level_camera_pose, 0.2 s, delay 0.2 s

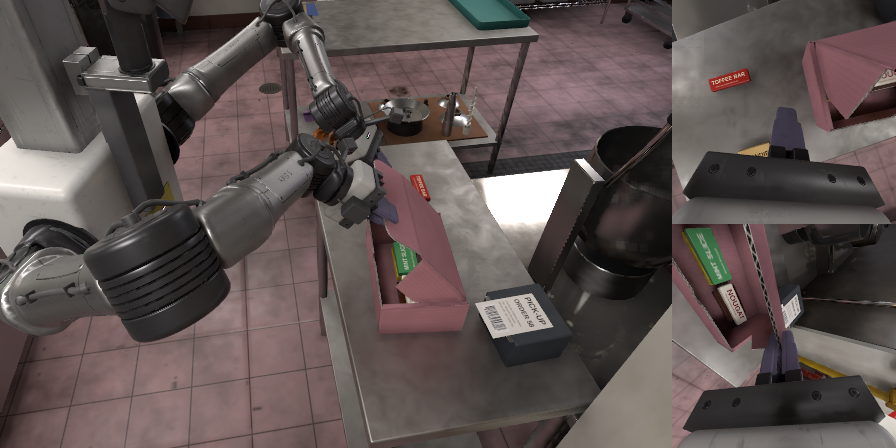R 89 533 585, 79 62 4, 62 -79 3, 2. L 101 621 832, 61 79 -9, -31 14 -94, 0. Base. Camera 778, 0 69 73, 100 0 0
R522633396579562504562421503002 L525655458561579491469514406000 B500500500

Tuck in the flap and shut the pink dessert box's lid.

R522636396592538505538407502000 L552657456537592485428518433000
